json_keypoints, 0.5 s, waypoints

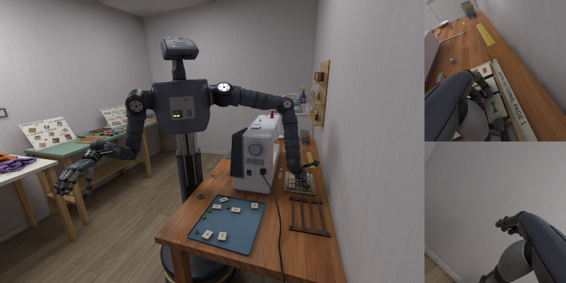R 449 -410 267, 52 -11 -85, 83 -17 53, 96, tips 15 -12 123, 21 106 124, 4 106 125, -13 107 122, -28 104 102. L 200 664 15, 7 34 -94, 88 -46 -11, 25, tips 17 -20 107, 16 -74 108, 6 -45 63, -10 -43 56, -22 -42 51. Base. Camera 1184 30 644, -95 10 -30, 13 99 -7
{"right": {"points": [386.8, -396.0, 369.1, 400.6, -399.5, 236.5, 497.0, -419.6, 297.8], "thumb": [15.0, -12.1, 123.0], "index": [21.1, 105.7, 124.2], "middle": [4.0, 106.4, 125.3], "ring": [-12.5, 106.8, 121.6], "little": [-28.2, 104.4, 102.2]}, "left": {"points": [191.8, 623.7, 127.3, 219.3, 654.1, 12.4, 179.9, 674.7, 17.1], "thumb": [16.6, -19.6, 106.5], "index": [16.4, -73.7, 107.6], "middle": [6.4, -44.9, 62.6], "ring": [-10.0, -42.9, 55.9], "little": [-22.0, -42.0, 50.5]}, "base": [0.0, 0.0, 0.000]}

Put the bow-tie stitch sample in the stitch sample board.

{"right": {"points": [386.8, -396.1, 369.1, 400.6, -399.6, 236.6, 496.9, -419.7, 297.9], "thumb": [14.9, -12.0, 123.1], "index": [21.1, 105.6, 124.3], "middle": [3.9, 106.3, 125.3], "ring": [-12.6, 106.7, 121.6], "little": [-28.2, 104.3, 102.2]}, "left": {"points": [193.0, 624.2, 127.1, 220.3, 653.1, 11.6, 179.7, 674.4, 16.5], "thumb": [16.2, -18.2, 106.9], "index": [16.4, -75.4, 107.6], "middle": [6.4, -45.0, 62.5], "ring": [-10.1, -43.1, 55.8], "little": [-21.6, -42.0, 50.4]}}
